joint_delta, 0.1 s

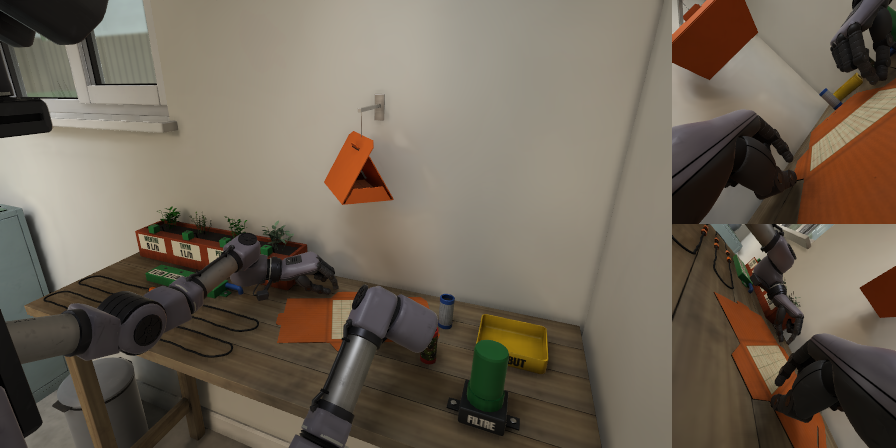R joints 37 -11 89 27 -77 -54, 679 -74 28, 43 15 -89, 47 80 37, 3, tips 15 33 125, 22 59 125, 5 44 74, -11 40 66, -27 37 59. L joints 60 2 38 73 -54 -80, 797 102 30, 50 -47 -72, -40 62 -68, 3, tips 15 -34 124, 22 -59 125, 5 -44 75, -11 -40 66, -27 -37 59. Torso joints 492. Base. Camera 34 -374 549, 80 48 -36, 51 -86 -2

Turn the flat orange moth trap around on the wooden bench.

R494498491502516490500t500500499i500500500m500500500r500500500l500500500 L498499490506504487501t500500500i500500500m500500500r500500500l500500500 B500500500
